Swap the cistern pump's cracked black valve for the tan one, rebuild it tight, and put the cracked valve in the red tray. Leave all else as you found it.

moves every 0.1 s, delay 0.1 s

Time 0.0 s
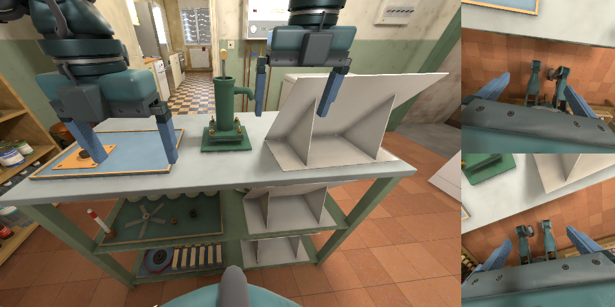C536 R528530321501600500600499498110e587487278 L460540301500600500600500498110e391499276

hold
R500498500 L500498500
R500494500e500494500 L500494500e500494500
R500489500e500488500 L500489500e500488500
R500484500e500483500 L500484500e500483500
R500479500e500480500 L500479500e500480500
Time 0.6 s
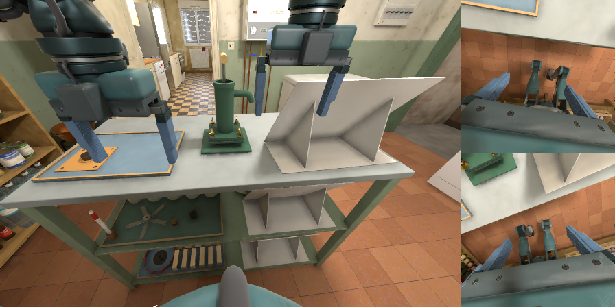C536 R528530321501600500600499498110e587488278 L460540302500600500600500498110e391500276

R500474500e499478500 L500474500e501477500
R500474500e499478500 L500475500e501478500
R500477500e500479500 L500478500e500479500
R500480500e500479500 L500480500e500479500
R500480500e500479500 L500480500e500479500
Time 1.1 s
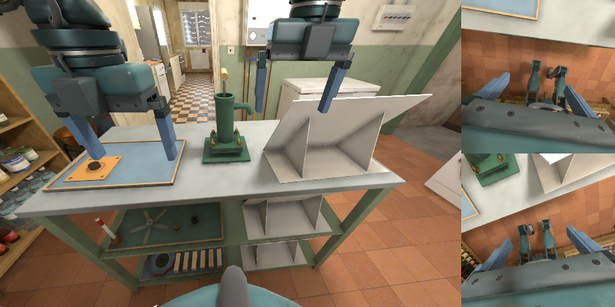C536 R528528321501600500600499498110e587488277 L460539301500600500600500498110e391500276

R500479500e500479500 L500478500e500479500
R500479500e500479500 L500478500e500479500
R500480500e500479500 L500480500e500480500
R500480500e500479500 L500481500e500479500
R500480500e500480500 L500481500e500480500
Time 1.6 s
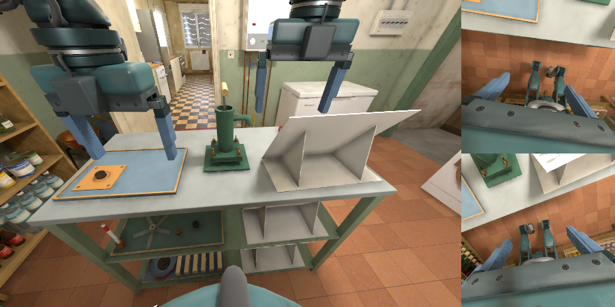C536 R528528321501600500600499498110e587488277 L460539301500600500600500498110e391500276

R500480500e500480500 L500479500e500480500
R500480500e500480500 L500480500e500480500
R500480500e500480500 L500480500e500480500
R500480500e500480500 L500480500e500480500
R500481500e500480500 L500481500e500480500
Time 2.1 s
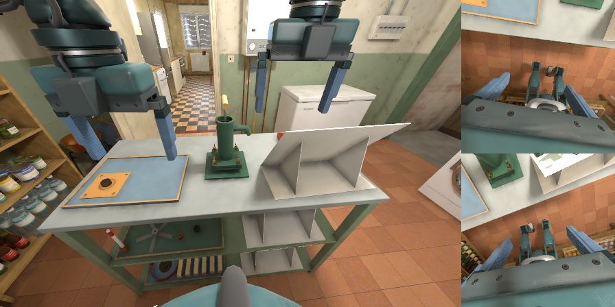C536 R528528321501600500600499498110e587488277 L460539301500600500600500498110e391500275

R500481500e500480500 L500481500e500480500
R500483500e501481500 L500483500e499481500
R500487500e502482501 L500487500e499483501
R500494500e501489501 L500493500e499490501
hold
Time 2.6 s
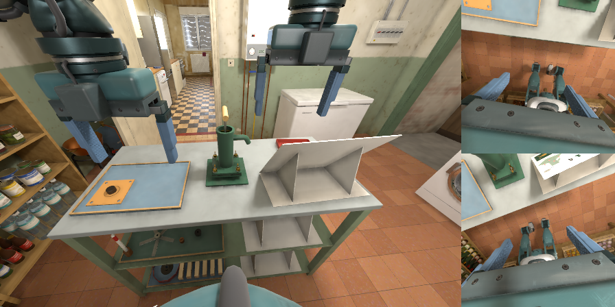C536 R528530321501600500600499498110e587488278 L460541302500600500600500498110e391500276

hold
hold
hold
R500499500
B502499504
B506496514
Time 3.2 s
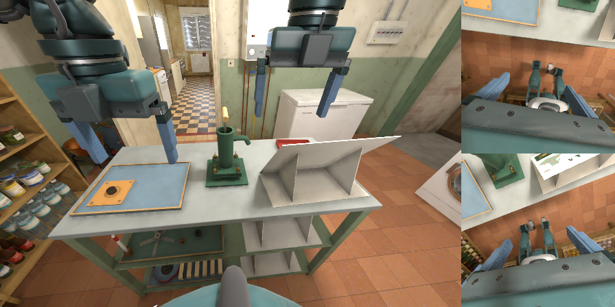C536 R528530321501600500600499498110e587487277 L460540301500600500600500498110e391499276

B513491529
B519486544
B525483557
B529481565
B532480570
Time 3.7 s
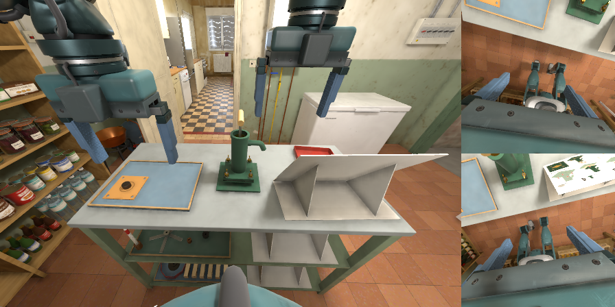C536 R528530321501600500600499498110e587487274 L460540302500600500600500498110e391499277

B532479571
B530480569
B527482563
B524484554
B518488542
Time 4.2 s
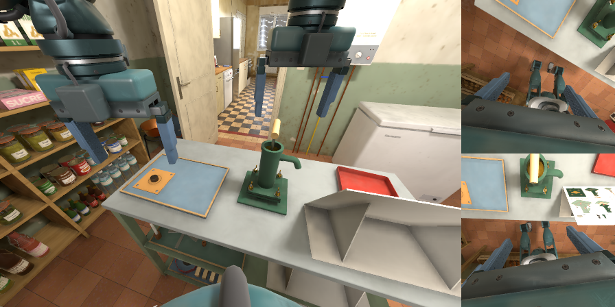C536 R528530321501600500600499498110e587487274 L460540301500600500600500498110e391499277

B512492527
B505497512
hold
hold
hold
